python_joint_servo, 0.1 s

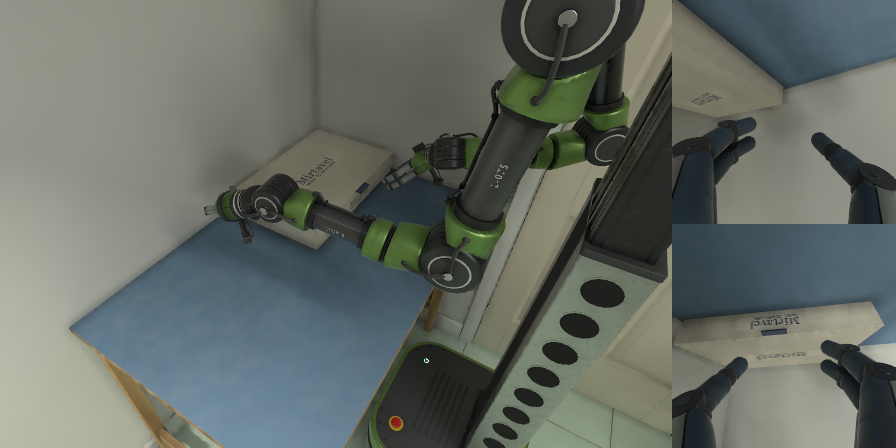R joints -30 -30 117 -57 -80 -36, 401 -197 179, 71 0 -71, 0 100 0, 79, tips 0 -49 145, 12 48 147, -12 47 147. L joints 8 0 97 -1 -34 -114, 643 216 231, 64 -50 -59, 61 79 0, 60, tips 0 39 145, 12 -38 146, -12 -38 147. Torso joints 772. Base. Camera 46 737 822, 39 -66 -65, -85 -52 2
right.servo_j([-0.530, -0.518, 2.045, -1.000, -1.404, -0.628])
right.gripper.move(0.079)
right.move_thumb(0.000, -0.049, 0.145)
right.move_index(0.012, 0.048, 0.147)
right.move_middle(-0.012, 0.047, 0.147)
left.servo_j([0.132, -0.007, 1.702, -0.020, -0.594, -1.988])
left.gripper.move(0.060)
left.move_thumb(0.000, 0.039, 0.145)
left.move_index(0.012, -0.038, 0.146)
left.move_middle(-0.012, -0.038, 0.147)
torso.move(0.772)
base.move(0.000, 0.000, 0.000)

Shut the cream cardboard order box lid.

finish()
